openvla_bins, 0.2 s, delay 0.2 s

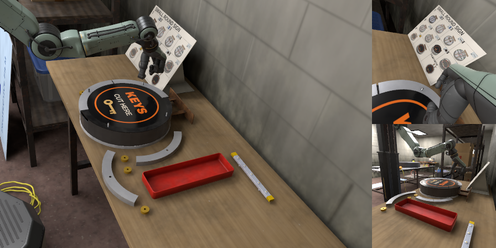R -160 -195 1529, -23 85 47, 42 -34 84, 26, tips 22 25 129, 22 88 131, 8 53 89, -13 49 80. Base. Camera 908, 16 -79 -59

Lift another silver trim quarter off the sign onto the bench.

124 136 139 130 124 126 58 128 128 128 128 128 128 128 128 128 128 128 128 128 128 128
